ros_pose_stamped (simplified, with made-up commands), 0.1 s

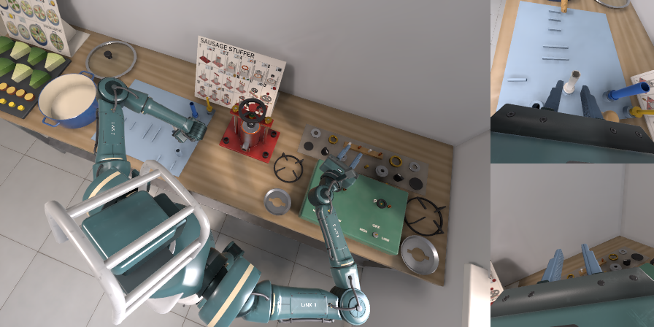R 629 -283 331, 99 -6 -10, -6 -100 0, 35. L 387 372 119, 0 71 -71, 100 1 0, 34. Base. Camera 137 -178 1081, 29 20 -93, 61 -80 2
right_pose: {position: {x: 0.6287, y: -0.2827, z: 0.3310}, orientation: {x: 0.742, y: -0.025, z: 0.670, w: 0.020}}
right_gripper: {position: 0.0355}
left_pose: {position: {x: 0.3866, y: 0.3720, z: 0.1188}, orientation: {x: -0.649, y: -0.657, z: -0.271, w: 0.271}}
left_gripper: {position: 0.0340}
base: {forward: 0.0000, left: 0.0000, turn_left: 0.000}

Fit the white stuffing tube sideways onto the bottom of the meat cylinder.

right_pose: {position: {x: 0.6287, y: -0.2823, z: 0.3314}, orientation: {x: 0.742, y: -0.025, z: 0.670, w: 0.020}}
left_pose: {position: {x: 0.3866, y: 0.3901, z: 0.1018}, orientation: {x: -0.649, y: -0.657, z: -0.271, w: 0.271}}
base: {forward: 0.0000, left: -0.0001, turn_left: 0.000}
